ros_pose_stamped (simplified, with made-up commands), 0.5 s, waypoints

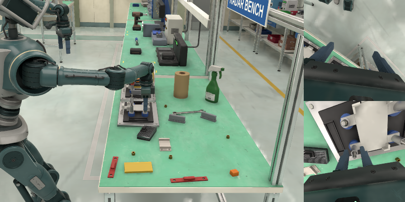R 599 -163 923, 1 0 -100, 53 85 0, 31. L 328 256 1162, 0 0 -100, 0 100 0, 110. Base. Camera -235 -1491 1619, 51 77 -39, 84 -54 3
right_pose: {position: {x: 0.5991, y: -0.1634, z: 0.9230}, orientation: {x: 0.275, y: 0.961, z: 0.001, w: 0.003}}
right_gripper: {position: 0.0313}
left_pose: {position: {x: 0.3280, y: 0.2563, z: 1.1623}, orientation: {x: 0.000, y: -1.000, z: 0.001, w: 0.000}}
left_gripper: {position: 0.1100}
base: {forward: 0.0000, left: 0.0000, turn_left: 0.000}

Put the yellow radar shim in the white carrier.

right_pose: {position: {x: 0.5964, y: -0.1676, z: 0.9650}, orientation: {x: 0.276, y: 0.961, z: 0.001, w: 0.003}}
base: {forward: 0.0002, left: 0.0000, turn_left: 0.000}
